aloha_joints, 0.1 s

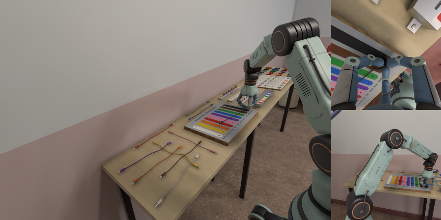R joints 48 24 89 11 58 126, 363 -383 35, 0 1 -100, -100 -3 0, 9, tips 0 -14 131, 10 5 131, -11 6 131. Torso joints 87. Base. Camera 53 584 495, 66 -62 -42, -72 -69 -9
[0.831, 0.426, 1.558, 0.198, 1.020, 2.192, 0.06, 0.000, -0.014, 0.131, 0.010, 0.005, 0.131, -0.011, 0.006, 0.131, 0.087, 0.000, 0.000, 0.000]

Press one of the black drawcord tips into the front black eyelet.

[0.833, 0.419, 1.552, 0.197, 1.032, 2.192, 0.20, 0.000, -0.022, 0.132, 0.020, 0.011, 0.133, -0.020, 0.012, 0.133, 0.087, 0.000, 0.000, 0.000]
